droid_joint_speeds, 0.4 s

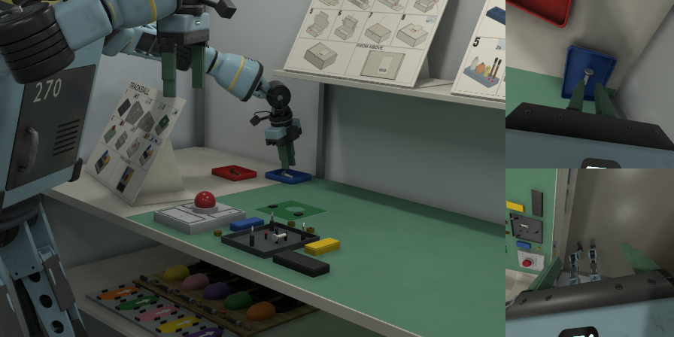R joints 108 35 -68 102 -82 113 -111, 445 -168 1172, 0 0 -100, 0 -100 0, 110. L joints 58 77 -70 51 -86 52 -49, 365 767 828, 15 16 -98, 35 92 20, 19. Torso joints 486. Base. Camera 1000 -1443 1362, -31 92 -23, 95 32 2

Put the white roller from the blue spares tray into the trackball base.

[0.00, 0.00, 0.00, 0.00, 0.00, 0.00, 0.00, 0.00, -0.08, -0.10, 0.00, -0.12, 0.07, -0.09, -0.16, 0.82, 0.000, 0.000, 0.000, 0.000]
